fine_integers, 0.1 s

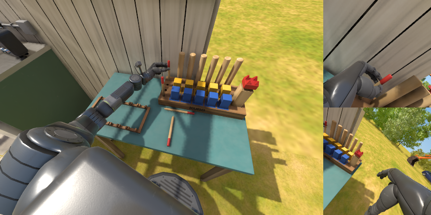R 418 -332 333, 17 5 -98, 95 25 18, 96, tips 15 -12 123, 23 106 124, 6 106 125, -10 40 67, -21 39 60. L 653 347 148, 62 -78 -7, -78 -62 2, 8, tips 15 -34 124, 24 -57 126, 6 -57 126, -10 -42 56, -22 -42 51. Base. Head 31 50. Camera 90 39 602, 50 33 -80, 51 -86 -3
41809,-33163,33272,18511,23977,2150,9600,1507,-1229,12299,2323,10555,12428,611,10632,12533,-992,3958,6656,-2138,3877,5985,65257,34699,14813,17494,-8263,16181,848,1464,-3360,12447,2401,-5666,12569,593,-5750,12568,-1005,-4202,5614,-2195,-4212,5067,0,0,0,5335,8760

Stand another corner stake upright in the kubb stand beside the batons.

41825,-33177,33258,18515,23983,2148,9600,1492,-1200,12307,2262,10564,12424,544,10633,12533,-1029,3992,6661,-2115,3885,5982,65295,34705,14248,17424,-8211,16237,0,1599,-4604,12082,2243,-5032,12370,563,-5199,12330,-1011,-4261,5609,-2158,-4214,5051,8,4,-3,5331,8759
